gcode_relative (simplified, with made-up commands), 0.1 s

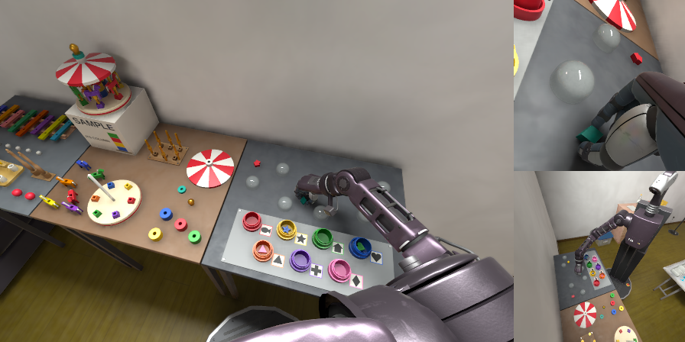R 414 -290 14, 0 0 -100, 85 53 0, 9, tips 13 24 104, 13 54 105, 5 36 62, -8 34 56, -18 32 50. Base. Head -20 54. Camera 118 -28 679, 55 -20 -81, -34 -94 0

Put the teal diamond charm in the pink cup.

G91 G1 X0.0 Y0.0 Z0.0 A0.0 B0.0 C0.0 S3.1
M100 (thumb) 0.0 1.6 0.0
M100 (index) 0.5 -1.6 0.0
